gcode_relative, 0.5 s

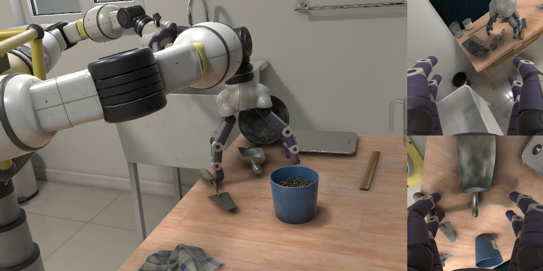R 781 -60 37, 10 -13 -99, 99 6 9, 188, tips 30 -107 235, 29 107 234, -29 107 235, -29 -108 235. L 631 395 247, 66 -56 -49, -74 -55 -37, 202, tips 29 117 235, 29 -117 235, -29 -117 235, -29 117 234. Camera 654 -1218 583, -1 93 -36, 99 -3 -10

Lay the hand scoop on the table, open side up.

T1 G91 G1 X0.2 Y-3.7 Z30.5 A1.0 B-0.1 C-0.2 S189.3
T1 M100 (thumb) 0.0 -4.9 -0.8
